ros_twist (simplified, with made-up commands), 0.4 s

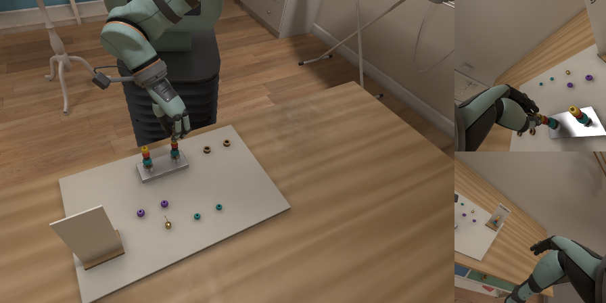R 435 -318 1134, 0 0 -100, 100 0 0, 81, tips 13 -10 103, 18 89 104, 3 90 105. L 470 7 961, 0 0 -100, -65 -76 0, 6, tips 13 -31 105, 20 -49 106, 6 -49 106. Camera 895 31 1401, -63 14 -76, 13 99 8

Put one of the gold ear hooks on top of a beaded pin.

right_twist: {linear: {x: 0.000, y: 0.000, z: 0.000}, angular: {x: 0.00, y: 0.00, z: 0.00}}
right_gripper: {position: 0.081}
right_thumb: {thumb_x: 0.000, thumb_y: 0.000, thumb_z: 0.000}
right_index: {index_x: 0.000, index_y: 0.000, index_z: 0.000}
right_middle: {middle_x: 0.000, middle_y: 0.000, middle_z: 0.000}
left_twist: {linear: {x: -0.001, y: 0.001, z: -0.001}, angular: {x: 0.00, y: 0.00, z: 0.00}}
left_gripper: {position: 0.012}
left_thumb: {thumb_x: 0.000, thumb_y: 0.010, thumb_z: 0.001}
left_index: {index_x: 0.000, index_y: -0.011, index_z: 0.000}
left_middle: {middle_x: 0.000, middle_y: -0.013, middle_z: 0.000}
